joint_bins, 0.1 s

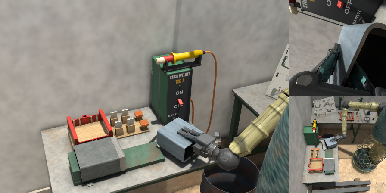R joints 75 37 50 106 -46 74 43, 764 -105 114, 96 28 -1, -1 0 -100, 3. Torso joints 771. Base. Camera -184 552 1049, 75 -37 -55, -45 -89 -1

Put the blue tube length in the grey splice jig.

131 128 124 125 117 117 137 0 128 128 128 128
